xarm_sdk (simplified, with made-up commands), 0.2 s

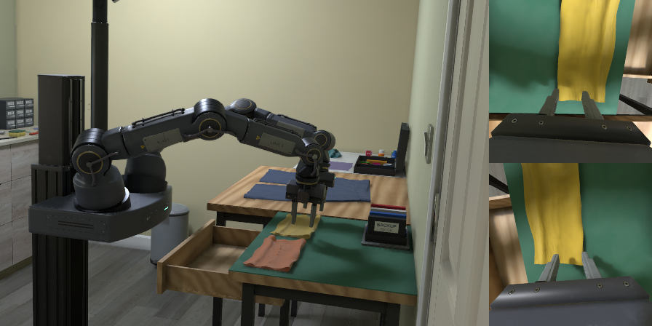R 622 54 848, -6 17 -98, 100 -2 -6, 44. L 625 266 847, -7 -17 -98, -100 2 6, 44. Base. Camera 863 -1671 1305, -24 96 -16, 97 25 5
right.set_servo_cartesian([622.2, 53.9, 848.1, -176.5, -9.8, 88.2])
right.set_gripper_position(337)
left.set_servo_cartesian([625.2, 266.3, 847.3, 176.4, -9.9, -90.6])
left.set_gripper_position(343)
base.move(0.0, 0.0, 0.0)

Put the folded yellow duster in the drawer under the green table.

right.set_servo_cartesian([625.3, 53.9, 845.4, -176.3, -9.8, 88.2])
left.set_servo_cartesian([628.5, 266.1, 844.5, 176.2, -9.9, -90.6])
base.move(14.4, 0.0, 0.0)
